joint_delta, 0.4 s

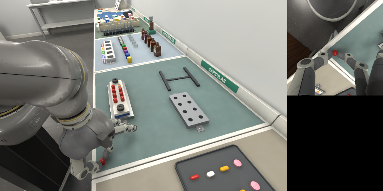R joints 94 51 90 134 -81 75 -52, 405 -136 25, 1 0 -100, 44 90 0, 12, tips 0 -19 175, 30 123 158, 0 16 177, -30 123 158. Torso joints 665. Base. Camera 560 -308 407, -9 75 -65, 100 6 -6

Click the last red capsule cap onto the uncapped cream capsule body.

R502499503499502502498488t500509497i500487510m500487495r500488510 B500500500
